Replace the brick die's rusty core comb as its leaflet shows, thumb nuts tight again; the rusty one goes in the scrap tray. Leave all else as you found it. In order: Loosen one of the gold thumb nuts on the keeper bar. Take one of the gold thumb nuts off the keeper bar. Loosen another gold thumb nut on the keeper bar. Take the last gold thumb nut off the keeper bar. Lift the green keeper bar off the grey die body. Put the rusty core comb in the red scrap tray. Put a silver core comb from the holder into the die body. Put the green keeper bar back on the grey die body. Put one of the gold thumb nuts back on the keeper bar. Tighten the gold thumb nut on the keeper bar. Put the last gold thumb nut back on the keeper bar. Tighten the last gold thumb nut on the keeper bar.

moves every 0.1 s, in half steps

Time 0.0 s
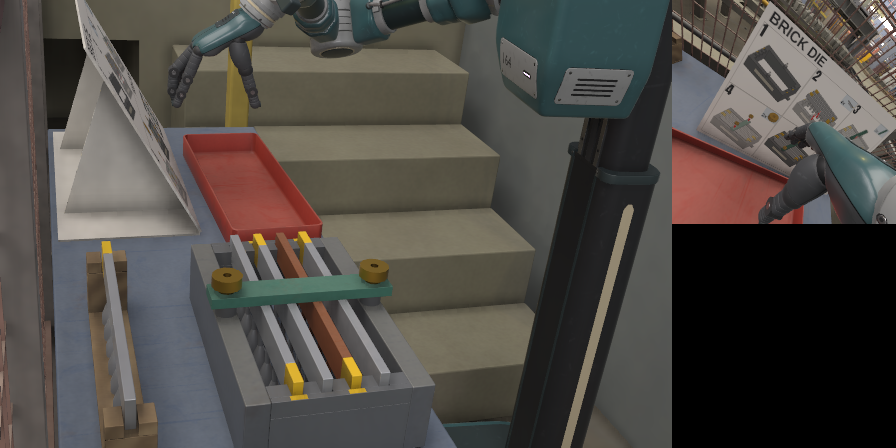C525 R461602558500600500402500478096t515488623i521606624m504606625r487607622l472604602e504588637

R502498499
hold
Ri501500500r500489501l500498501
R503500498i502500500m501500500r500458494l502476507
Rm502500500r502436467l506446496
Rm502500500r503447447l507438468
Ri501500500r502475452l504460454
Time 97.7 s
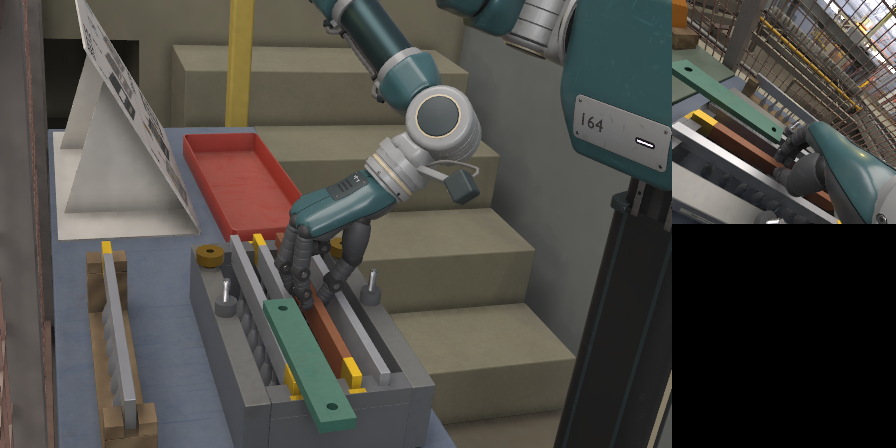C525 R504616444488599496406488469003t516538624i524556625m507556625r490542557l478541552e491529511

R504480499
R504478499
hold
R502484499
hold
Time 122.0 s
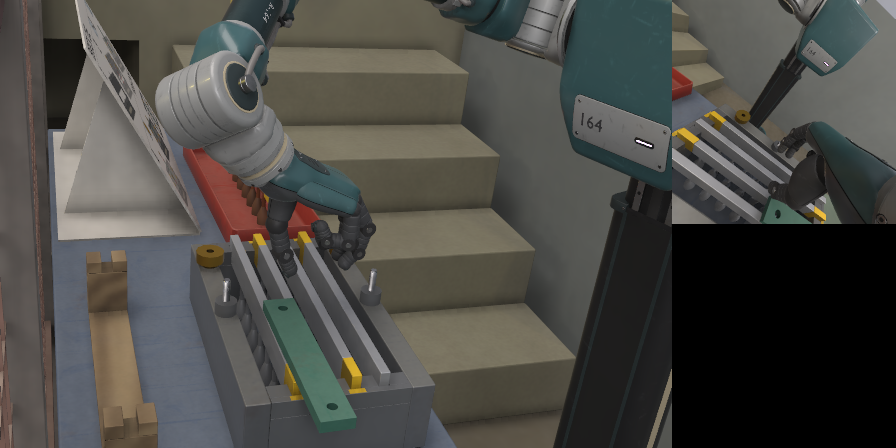C525 R503605442509599509591489541042t515518624i524576626m506576625r490540566l479539559e495532496

R507490465498406504500e546500414
R506500464497396502500e548502420
R504500465497396502500
R504500468497396502500
R504500468497394502500
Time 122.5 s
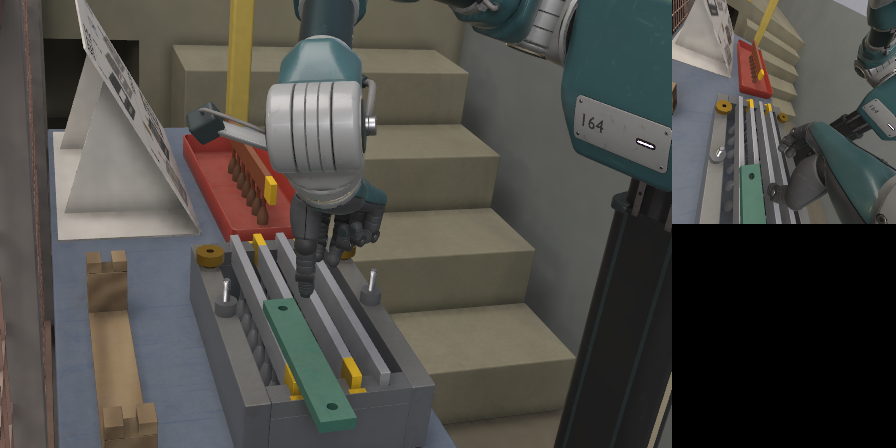C525 R503602432498600508517492598047t515516624i524578626m506577625r490540566l479539559e506530479

R504500465497394500500
R503498463497394500500e521468492
R501500464496394498500e512464503
R500498466496396498500
R500498466498396497500
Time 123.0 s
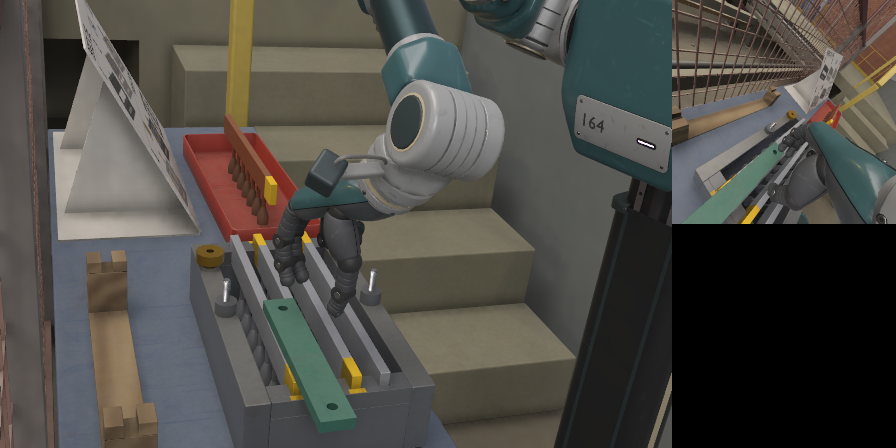C525 R503602424496600502435495575047t515516624i524578626m506577625r490540566l479539559e510522478

R500500466500396497500e474492539
R501500464500396497500e463504547
R501502467499400496500e463502552
R502508472499416496500e469506545
R502514479499434498500e464530539
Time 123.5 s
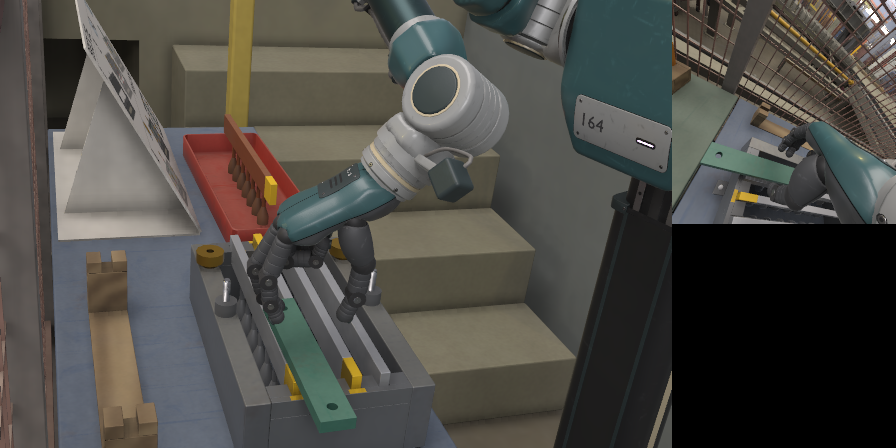C525 R503603414499600501400499492047t515516624i524578626m506577625r490540566l479539559e503521489

R502520486499460498500e471538524
R501520494499484498500e486526508
R503512498e496512501
R503504500
hold
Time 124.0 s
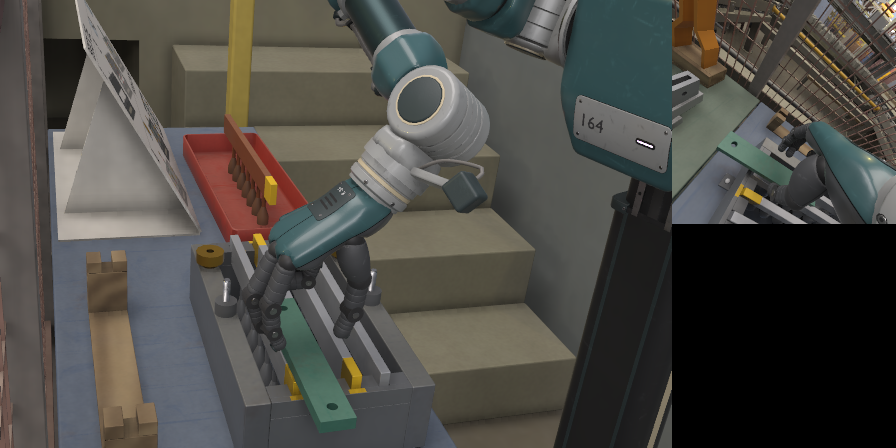C525 R503607412500600500406500467047t515516624i524578626m506577625r490540566l479539559e499526492

hold
hold
hold
hold
R503512500t500506500i500495500m500495500
R503524500
